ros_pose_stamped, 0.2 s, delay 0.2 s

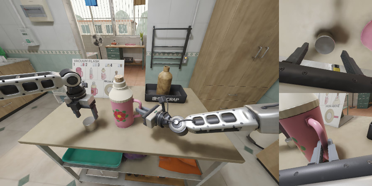R 490 49 104, 59 78 -21, 80 -60 0, 13. L 431 310 87, 0 0 -100, -1 -100 0, 85. Base. Head 6 33. Camera 129 10 443, 83 9 -55, 11 -99 0
right_pose: {position: {x: 0.4903, y: 0.0491, z: 0.1043}, orientation: {x: -0.699, y: -0.346, z: -0.561, w: 0.279}}
right_gripper: {position: 0.0132}
left_pose: {position: {x: 0.4313, y: 0.3105, z: 0.0867}, orientation: {x: 1.000, y: -0.003, z: -0.001, w: 0.002}}
left_gripper: {position: 0.0855}
base: {forward: 0.0000, left: 0.0000, turn_left: 0.000}
head: {pan: 0.107, tilt: 0.579}

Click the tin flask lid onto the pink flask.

right_pose: {position: {x: 0.4903, y: 0.0494, z: 0.1047}, orientation: {x: -0.697, y: -0.346, z: -0.563, w: 0.279}}
right_gripper: {position: 0.0000}
left_pose: {position: {x: 0.4307, y: 0.3114, z: 0.0775}, orientation: {x: 1.000, y: -0.004, z: 0.001, w: 0.003}}
